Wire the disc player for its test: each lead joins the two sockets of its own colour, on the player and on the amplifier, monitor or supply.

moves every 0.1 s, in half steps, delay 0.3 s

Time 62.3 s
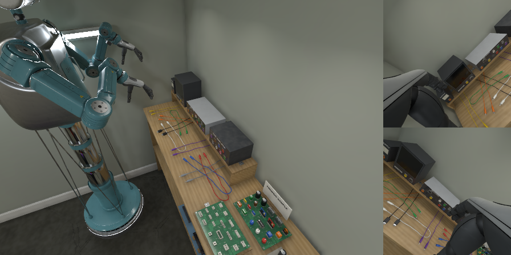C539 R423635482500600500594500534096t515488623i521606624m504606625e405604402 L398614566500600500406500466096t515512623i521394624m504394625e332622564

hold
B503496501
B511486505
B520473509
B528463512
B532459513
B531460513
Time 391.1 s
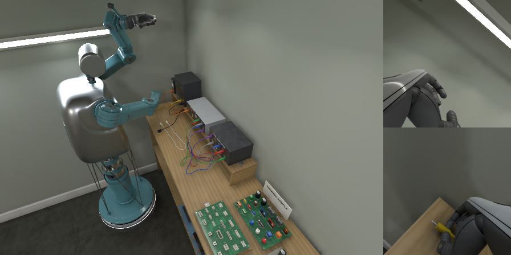C539 R406730596493600496458500591000t517536605i519556607m507544564e425665508 L447551510567517428426513435018t517476607i517430608m507457574e390605571

R519438487492540498500
R525434481490550497500e548454482
R534432473488558498500e545454479
R541430465487566500500
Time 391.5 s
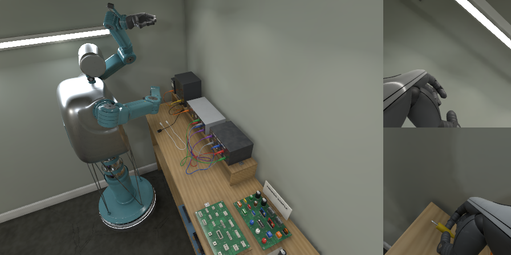C539 R408720595492600496466502594000t517536605i519556607m507545563e433659506 L447551510567517428426513435018t517476607i517430608m507457574e390605571

R551430454487572502500
R557434443485578506500
R565438431485582508500
R570444420484586510500e541456457
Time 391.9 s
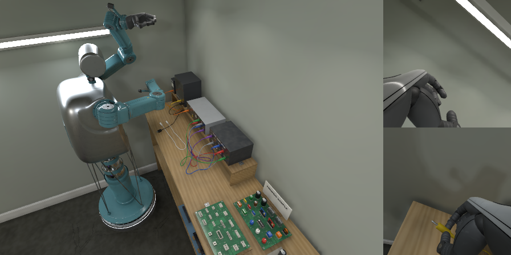C539 R415706590491599491506509599000t517536605i519556607m507545563e442649501 L447551510567517428426513435018t517476607i517430608m507457574e390605571

R578452408484588511500e545462447
R583460401485588514500e546472437
R585474395489590515500e548476425
R584482391491592516500e544480418
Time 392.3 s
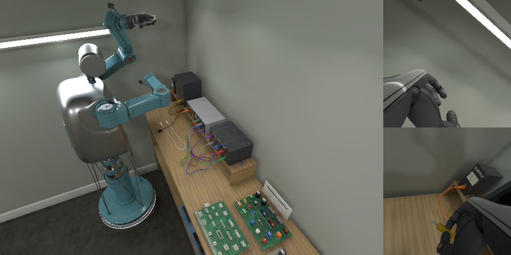C539 R428692575481598490559520579000t517536605i519556607m507545563e452640493 L447551510567517428426513435018t517476607i517430608m507457574e390605571

R582494390494592519500e541496412
R579502393496590520500e534508408
R575516398498586518500e527518410
R568522409501584517500e520520412
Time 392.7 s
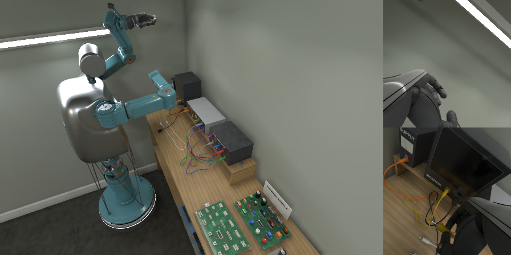C539 R444686554467594500591532527000t517536605i519556607m507545563e461635478 L447551510567517428426513435018t517476607i517430608m507457574e390605571

R558530420505580516500
R549532434506576515500
R540536448506572513500
R531538462508566509500
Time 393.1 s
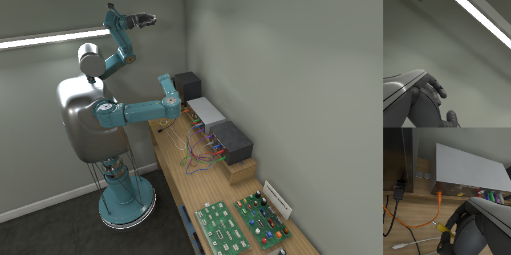C539 R460688534462590523585543470000t517536605i519556607m507545563e467638459 L447551510567517428426513435018t517476607i517430608m507457574e390605571

R523538474508558507500
R516536484507550504500
R510530495505538504500
R508524501504526501500
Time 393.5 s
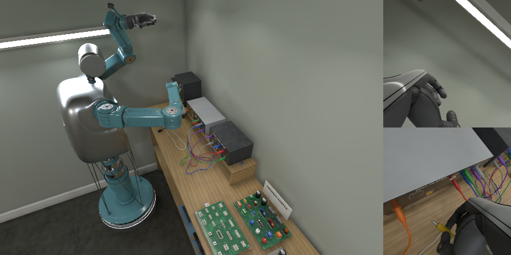C539 R469694523473585546555553435000t517536605i519556607m507545563e468644446 L447551510567517428426513435018t517476607i517430608m507457574e390605571

R522514509
R537506516500504500500
R535500516
R524500510
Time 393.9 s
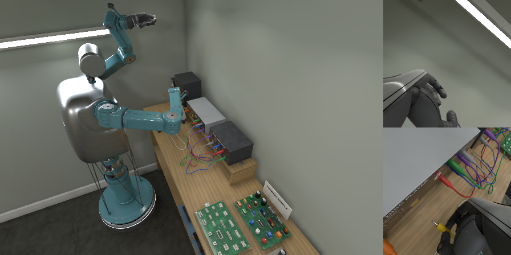C539 R472701522485582556533557425000t517536605i519556607m507545563e467648443 L447551510567517428426513435018t517476607i517430608m507457574e390605571

hold
hold
Rt503517491i504482486
hold
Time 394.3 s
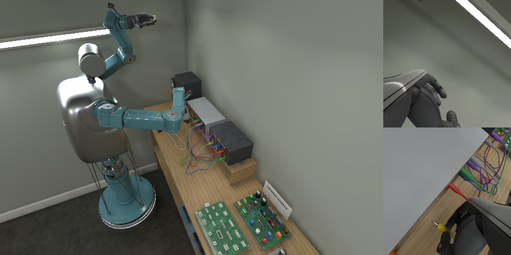C539 R478702525486582556531557424000t517536605i519556607m507545563e467648446 L447551510567517428426513434018t517476607i517430608m507457574e390605571

R500500500
R504500501500502500500
R511500506499506502500
R515500507499506504500
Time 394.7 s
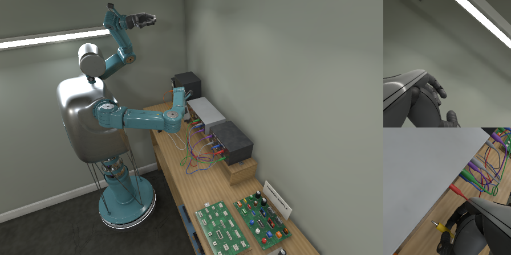C539 R479702525486582556531557424000t518536605i519555607m507545563e467648446 L447551510567517428426513435018t517476607i517430608m507457574e390605571

R515500507
R513500504
R513498504
R511498504
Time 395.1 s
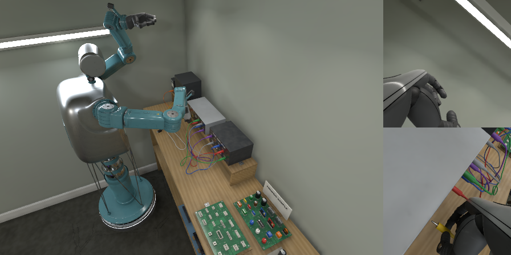C539 R481702525487582556528557423000t518536605i519555607m507545563e467648448 L447551510567517428426513435018t517476607i517430608m507457574e390605571

hold
hold
hold
R507500504
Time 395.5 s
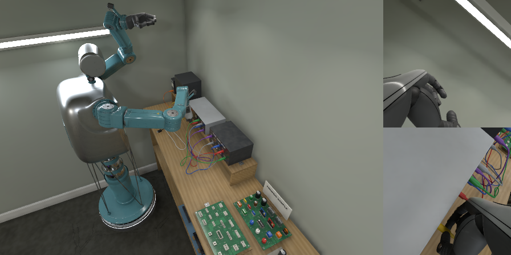C539 R483702526486582556528557423000t518536605i519556607m507545563e467648449 L447551510567517428426513435018t517476607i517430608m507457574e390605571

R513500506
R516500507
R516498507i504481485
R521498507
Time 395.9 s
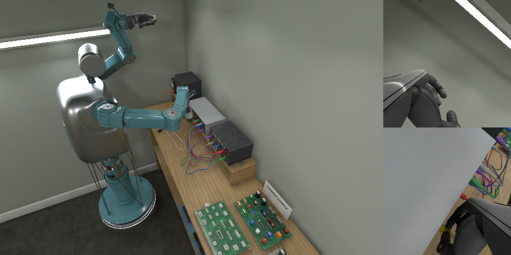C539 R484702527487582556528557423000t518536605i519556607m507545563e467648450 L447551510567517428426513435018t517476607i517430608m507457574e390605571

R522498509
hold
R515498507
Rt504518489i504482487
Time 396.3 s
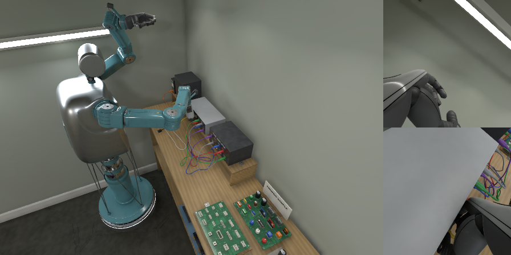C539 R486702527486582556528557423000t516536605i519556607m507545563e467648451 L447551510567517428426513435018t517476607i517430608m507457574e390605571

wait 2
R506500502t502509495i502490494
R500500500500500500500t501500500i500499500
R499500502t500499500i500501500
Rt500498500i500501500
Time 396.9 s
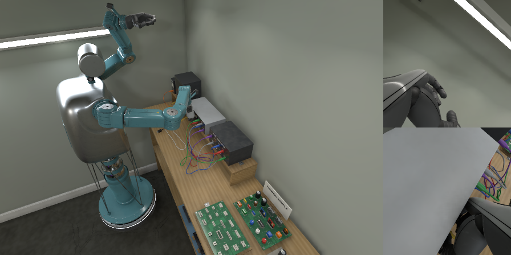C539 R486701528487582556528557423000t515536605i519556608m507545563e467648452 L446551510567517428426513435018t517476607i517430608m507457574e390605571

R499502502t500497500i500501499
R500500500t500497501i500502499
R498492493t501492501i499508500m500499504
R494482485t501494501i499509500m500500506
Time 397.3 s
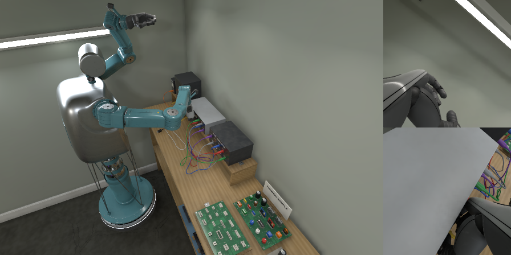C539 R486701528487582556528557423002t515535605i518558608m507545563e467648451 L447551510567517428426513435018t517476607i517430608m507457574e390605571

R478478478498498499500t501497500i499506500m500500506
R459478476498492499500t502500500i500501500m499500506
R439478480492474498500t501501500m499499505
R426480488485456493500t501502500i500498500m500499504e503482499
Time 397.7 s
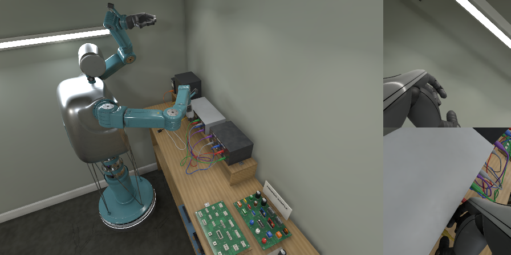C539 R485699526487582555528557423012t516527606i517566608m507544568e468647450 L447551510567517428426513435018t517476607i517430608m507457574e390605571

R414488506481442487500i500498499m500500502e501480528
R407498526480432483500t501509497i501492496m500500499e499484554
R406514549481422481500t500501500i500498500m500500501
R409530567482416477500t500507498i501493498m500500499
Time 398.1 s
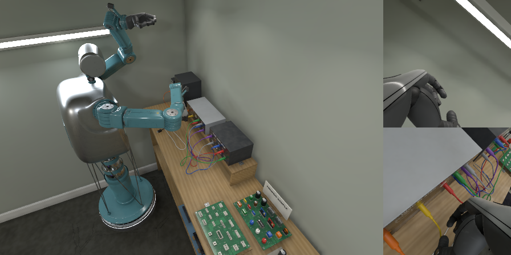C539 R472695522479586546547550427010t517529606i517565608m506543573e468645447 L447551510567517428426513435018t517476607i517430608m507457574e390605571

R416546578488414473500t500497502i500503502m500500502
R425558583493414470500i500502501e469510595
R437568578497418472500i499504502e468514578
R450574568502422473500e471520558
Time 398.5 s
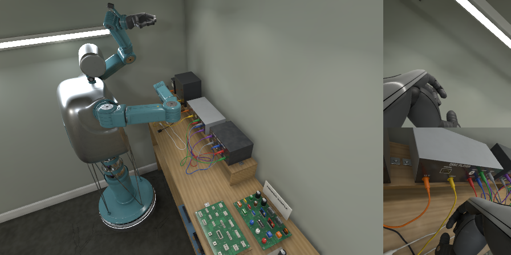C539 R452699532474595519587531461002t518534605i518560606m506543573e466644462 L447551510567517428426513435018t517476607i517430608m507457574e390605571

R464576551506428475500e479526533
R478570535509436480500e487526515
R487558519509454486500e496522499
R495546509507470492500
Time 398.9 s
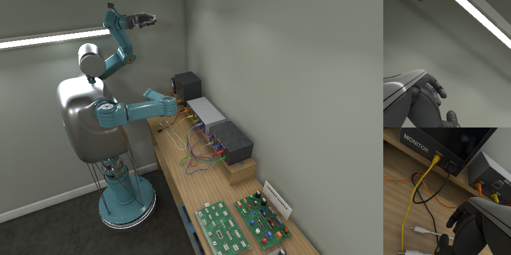C539 R440714547488599505598511516007t518531606i518563608m506543575e460647479 L447551510567517428426513435018t517476607i517430608m507457574e390605571

R497528503504484495500
hold
hold
hold
